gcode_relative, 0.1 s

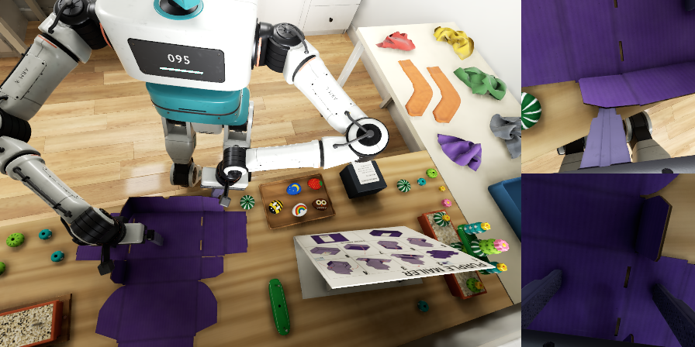R 503 -143 15, 1 0 -100, 12 -99 0, 128. L 337 80 46, 3 -26 -97, 11 -96 26, 0. Base. Camera 589 163 819, -41 8 -91, -5 99 11

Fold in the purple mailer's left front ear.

T1 G91 G1 X0.0 Y0.0 Z0.0 A0.0 B0.0 C0.0 S128.0
T2 G91 G1 X13.9 Y3.4 Z-0.4
